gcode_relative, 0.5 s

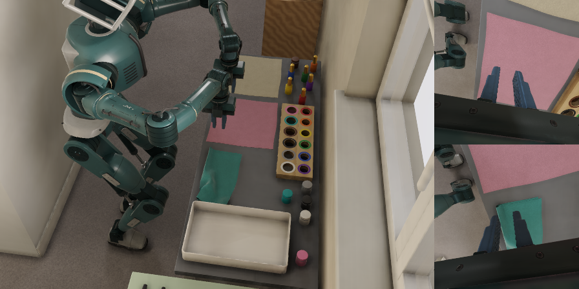R 441 -101 124, 1 0 -100, 100 0 1, 22. L 448 93 122, 1 0 -100, 100 0 1, 22. Base. Camera 625 -1319 1399, -10 66 -75, 99 16 0

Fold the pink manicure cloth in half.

M100 (base) 1.1 40.9 -0.1
